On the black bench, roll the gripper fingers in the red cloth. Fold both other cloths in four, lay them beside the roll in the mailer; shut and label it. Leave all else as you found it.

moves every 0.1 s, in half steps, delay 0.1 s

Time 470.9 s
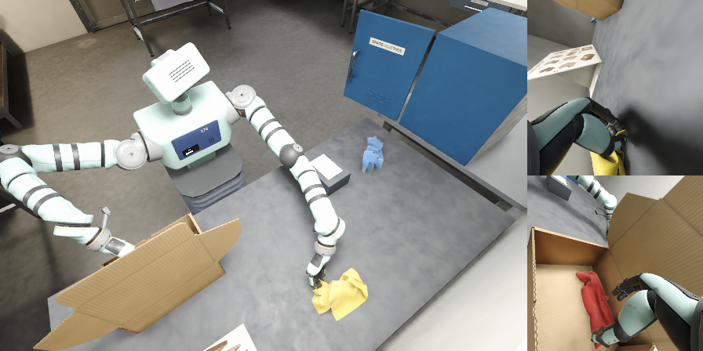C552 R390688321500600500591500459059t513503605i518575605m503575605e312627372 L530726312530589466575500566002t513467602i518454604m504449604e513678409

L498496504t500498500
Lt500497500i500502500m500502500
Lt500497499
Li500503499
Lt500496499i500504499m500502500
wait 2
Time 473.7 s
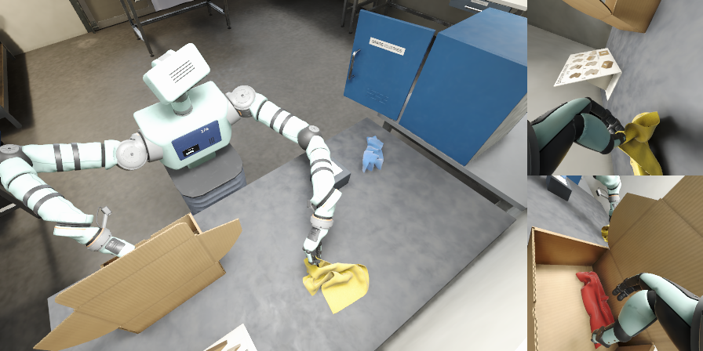C552 R390688321500600500591500459059t513503605i518575605m503575605e312627373 L527700324528590468568505573000t513465603i517455605m504454604e531672426

L495438526498492507500
L495438526498492507500
L495436529498492507500
L495434529496490508500
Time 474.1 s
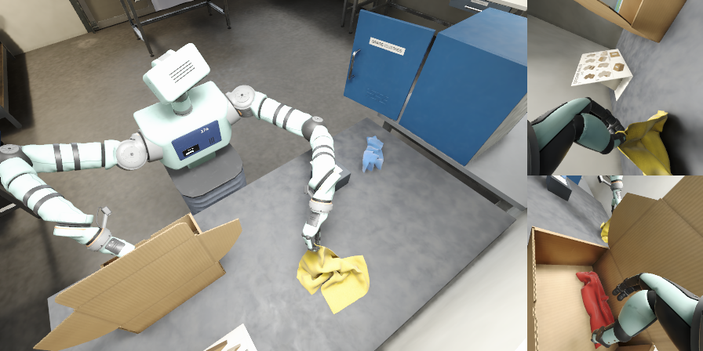C552 R390688321500600500591500459059t513503605i518575605m503575605e312627373 L526687329526591468563509577000t513465603i517455605m504454604e535666431

L496432531494490509500
L496432531494490509500
L496432531496490508500
L496432531496490508500
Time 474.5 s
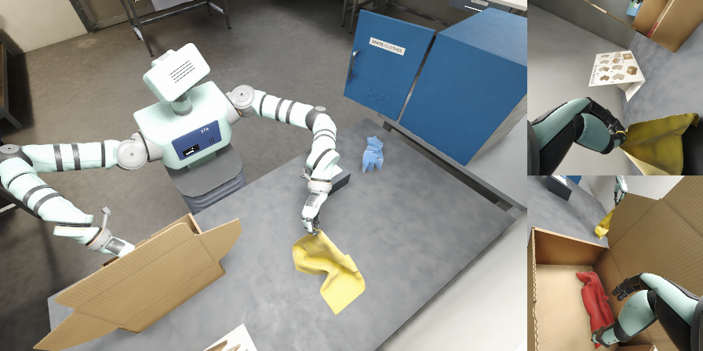C552 R390688321500600500591500459059t513503605i518575605m503575605e312627373 L524672336523591466556516581000t512465603i517455605m504454604e539659437

L495434529494490509500
L495434529494490509500
L496432531496490508500
L496432531496490508500
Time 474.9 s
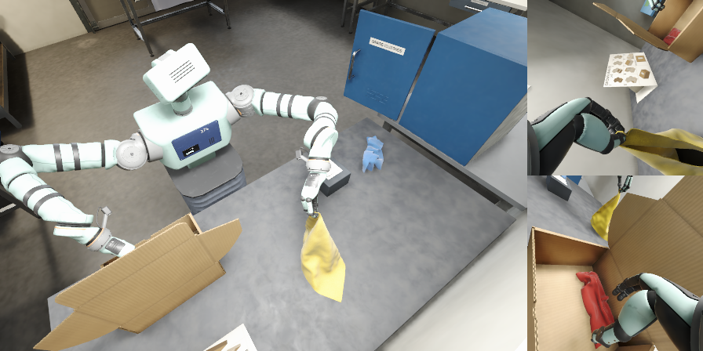C552 R390688321500600500591500459059t513503605i518575605m503575605e312627372 L523658342520591464548523585000t512465603i517455605m504454604e540652442

L496434531494490509500
L495434529494490509500e501464522
L495432529496490508500e499464518
L496432531496490508500e498470514
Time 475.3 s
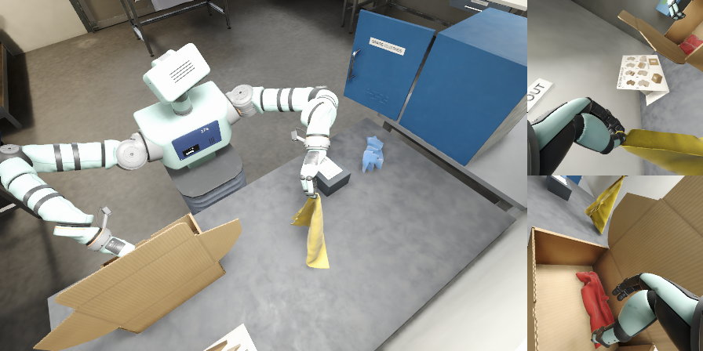C552 R391688321500600500591500459059t513503605i518575605m503575605e312627372 L522644348517591462539529587000t512465603i517455605m504454604e541645446

L495436529496492508500e497470512
L496442528496492508500
L497454522496494505500
L498470514498496504500
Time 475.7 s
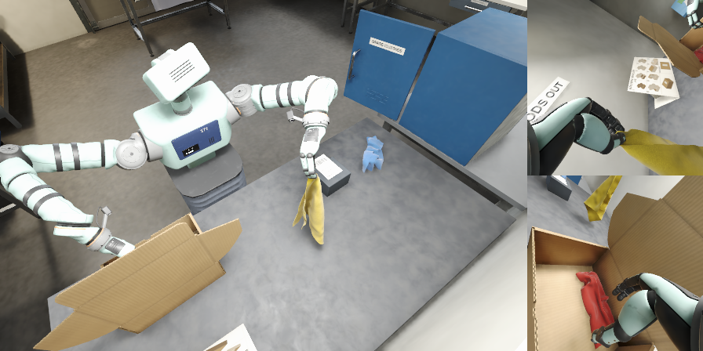C552 R390688321500600500591500459059t513503605i518575605m503575605e312627372 L521632353514591461532533589000t512465603i517455605m504454604e540639450

L499484506
L500494503
hold
hold
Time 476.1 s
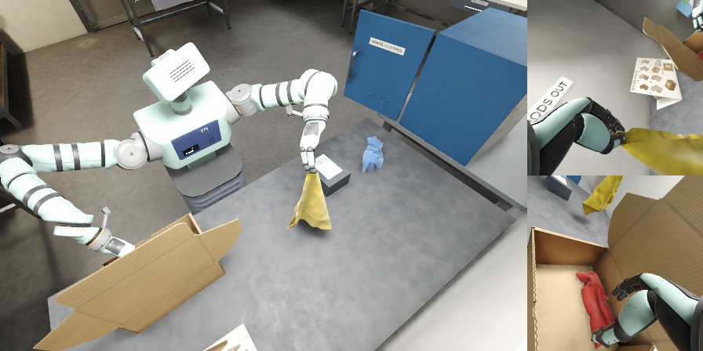C552 R391688321500600500591500459059t513503605i518575605m503575605e312627372 L521630354513591461531534589000t512465603i517455605m504454604e540638450

hold
hold
hold
L500498500
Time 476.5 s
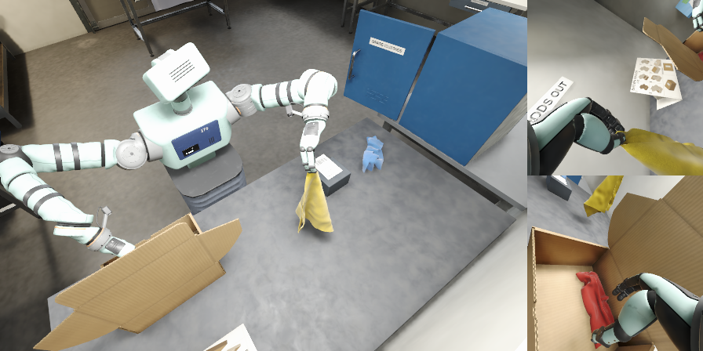C552 R390688321500600500591500459059t513503605i518575605m503575605e312627372 L521630354514591460531534589000t512465603i517455605m504454604e540638450

hold
hold
hold
hold
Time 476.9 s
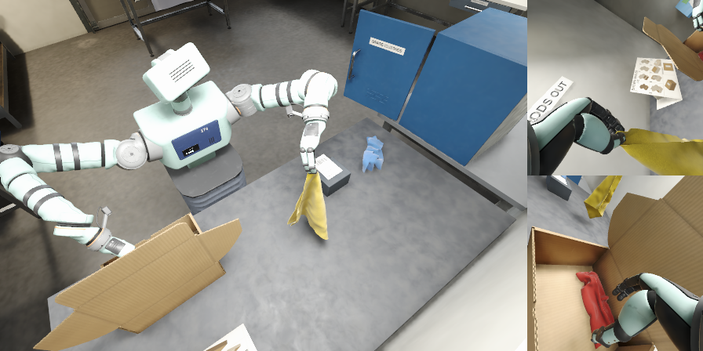C552 R390688321500600500591500459059t513503605i518575605m503575605e312627372 L521630353514591460531534589000t512465603i517455605m504454604e540638450

hold
hold
hold
hold
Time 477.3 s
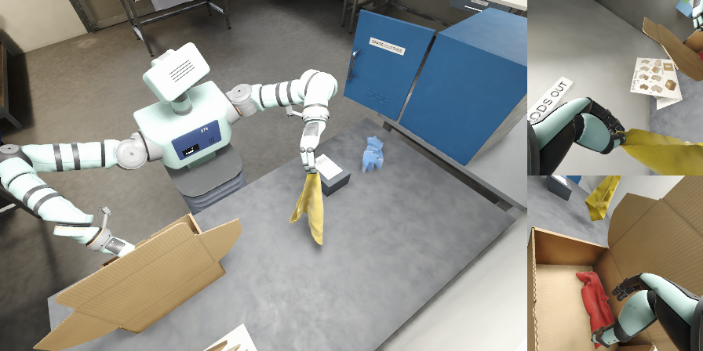C552 R390688321500600500591500459059t513503605i518575605m503575605e312627372 L521630353514591460531534589000t512465603i517455605m504454604e540638450

hold
hold
hold
hold
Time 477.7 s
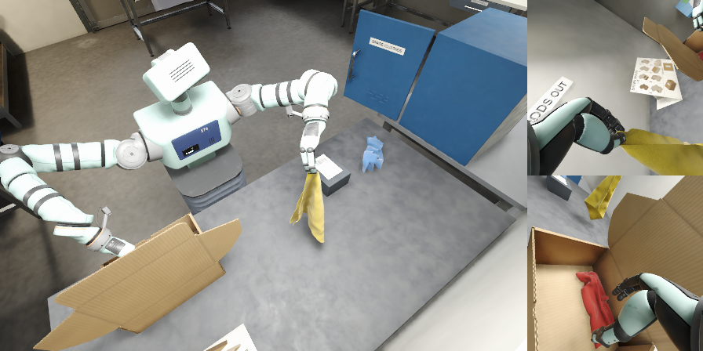C552 R390688321500600500591500459059t513503605i518575605m503575605e312627372 L521630353514591460531534589000t512465603i517455605m504454604e540638450

hold
hold
hold
hold
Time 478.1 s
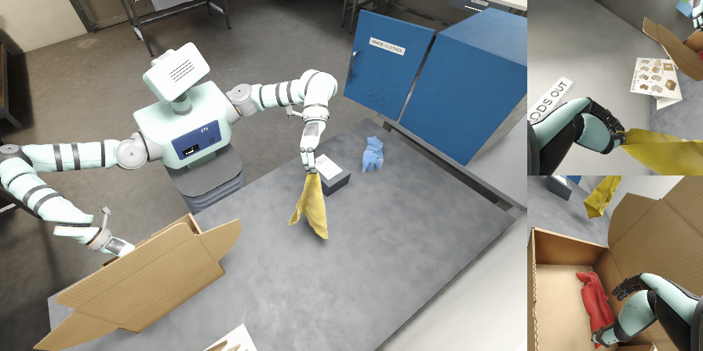C552 R390688321500600500591500459059t513503605i518575605m503575605e312627372 L521630353514591460531534589000t512465603i517455605m504454604e540638450

hold
hold
hold
hold
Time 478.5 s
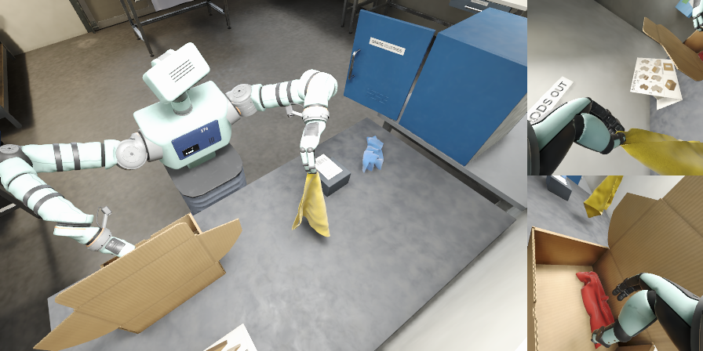C552 R390688321500600500591500459059t513503605i518575605m503575605e312627372 L521630353514591460531534589000t512465603i517455605m504454604e540638450

hold
hold
hold
hold
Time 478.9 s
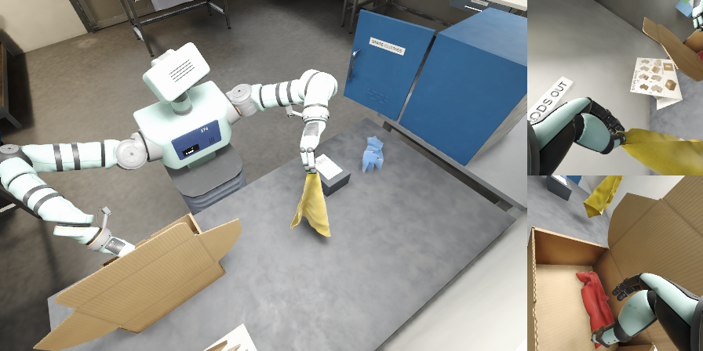C552 R390688321500600500591500459059t513503605i518575605m503575605e312627372 L521630353514591460531534589000t512465603i517455605m504454604e540638450

hold
hold
hold
hold
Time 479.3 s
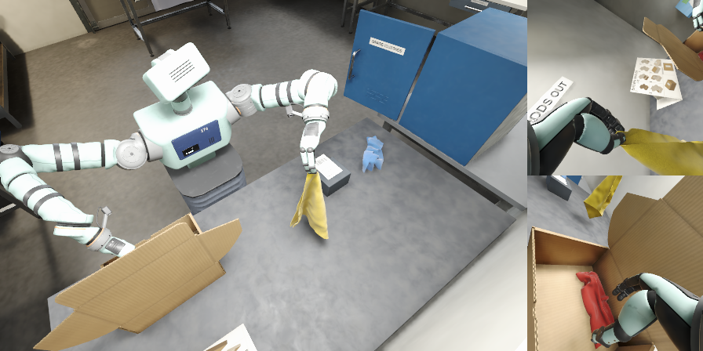C552 R390688321500600500591500459059t513503605i518575605m503575605e312627372 L521630353514591460531534589000t512465603i517455605m504454604e540638450

hold
hold
hold
hold
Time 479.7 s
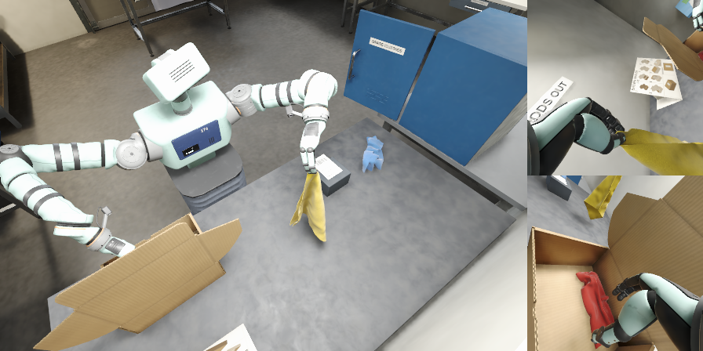C552 R390688321500600500591500459059t513503605i518575605m503575605e312627372 L521630353514591460531534589000t512465603i517455605m504454604e540638450

hold
hold
hold
hold
R498492504 L499490506
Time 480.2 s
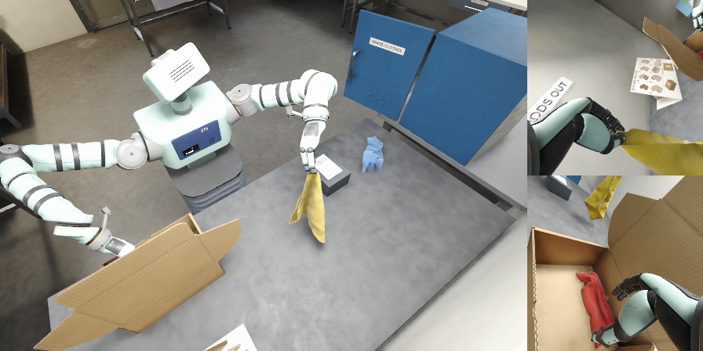C552 R390688321500600500591500459059t513503605i518575605m503575605e312627372 L521630353514591460531534589000t512465603i517455605m504454604e540638450

R498478504e499488498 L498476507499500498500e496488498
R498462504e495476496 L498460507e493474498
R496448505497500500500e492470496 L496448508e489462499
R496444505e492472493 L498446507e489460496
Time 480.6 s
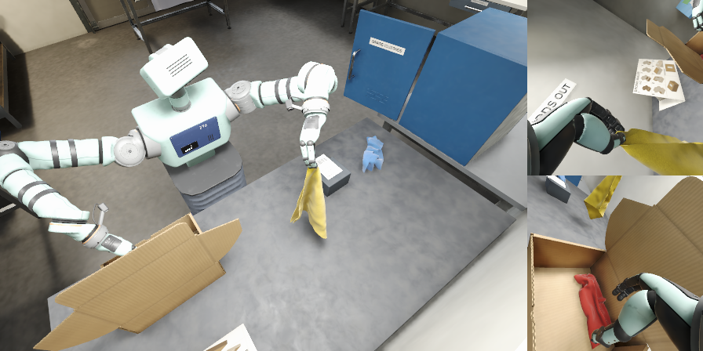C552 R390682321500600500591500459059t513503605i518575605m503575605e312623373 L521624354514591460531534589000t512465603i517455605m504454604e539635450

R500452503e494476489 L500452503e489462496
R500462500e496478488 L502460499e490464497
R502464499e494480489 L503466498e492468499
R501462502e494480489 L502464499e492466499
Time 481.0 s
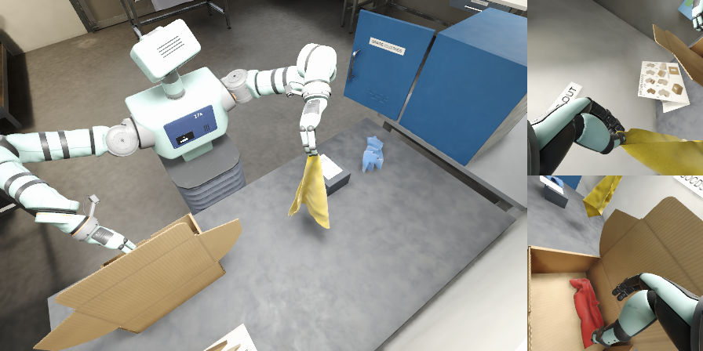C552 R390671321500600499591499460059t513503605i518575605m503575605e310616372 L521613354514591460531534589000t512465603i517455605m504454604e536624449

R500460503e494480489 L501464502e492466499
R500468503500500500500e496482488 L500470503e494470502
R501486502e500494487 L501486502e496486498
hold
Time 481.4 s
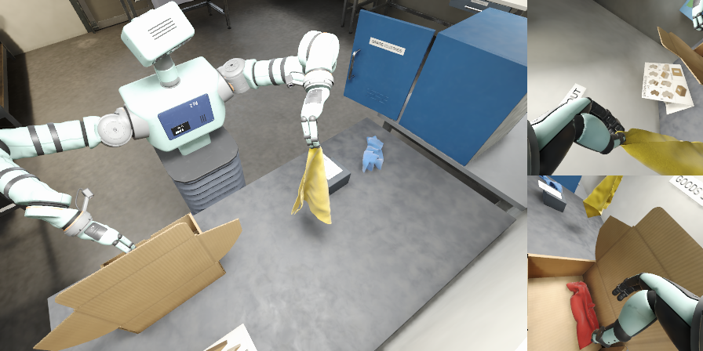C552 R390665321500600500591499460059t513503605i518575605m503575605e309611370 L521607354514591460531534589000t512465603i517455605m504454604e535617450

hold
R500494500500500500500
hold
hold
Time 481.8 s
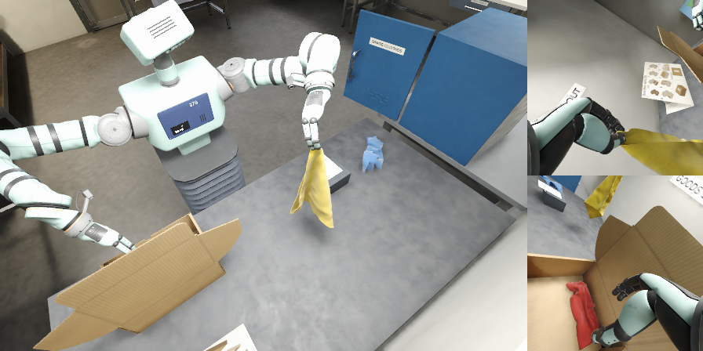C552 R391665320500600500591500460059t513503605i518575605m503575605e309612370 L521608353514591460531534589000t512465603i517455605m504454604e535618449

hold
hold
hold
hold
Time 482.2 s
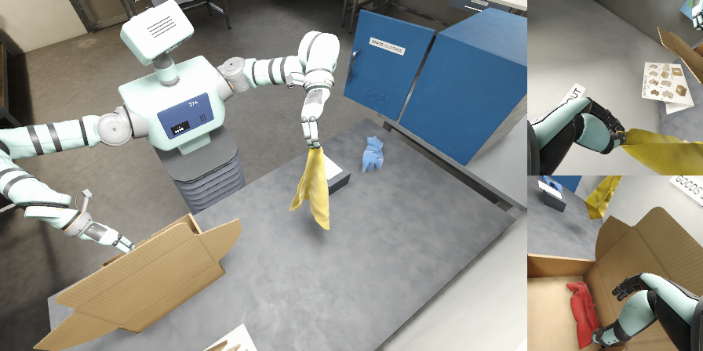C552 R390665321500600500591500460059t513503605i518575605m503575605e309612370 L521608354514591460531534589000t512465603i517455605m504454604e535618449

R507496510502502499500
R516496518506502498500t500501500i500498500m500498500 L500496507
R531494527509504496500t500502500i500497500m500499500 L500496513
R542494536512506493500t500508500i500493500m500497500 L501498514
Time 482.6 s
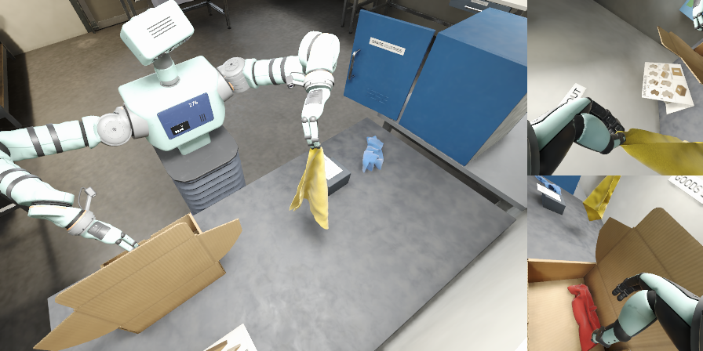C552 R394665324502600504591500458057t513504605i518574605m503574605e309614368 L521608354514591460531534589000t512465603i517455605m504454604e535618450

R549494541514506492500t500503500i500498500 L502498516
R551494544514506492500t500504500i500496500m500497500 L502498516
R551494544514506492500t500500499i500501500 L502498516
R550492542516506491500t500503500i500496500 L501496514501500502500
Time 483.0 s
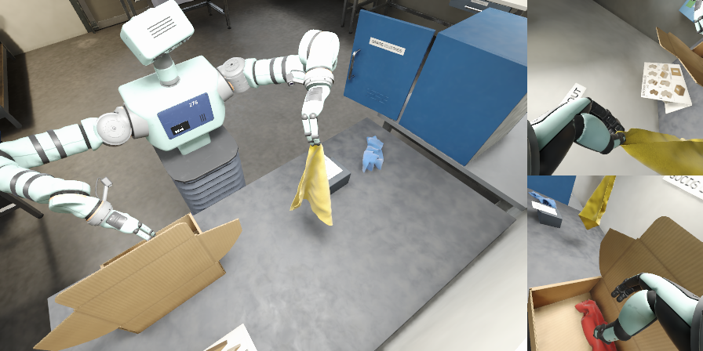C552 R406664333508599514588500453049t513509605i518570605m503572605e312620362 L522608357514591460531534589000t512465603i517455605m504454604e536618453

R552494541517506492500t500510499i500492499m500496499 L501496514
R552496541517506492500t500501500i500499500m500499500 L501498517
R553496540517506489500t500506500i500497500m500497500 L501498517
R556496537517508487500t500498500i500501500m500498500 L502498516
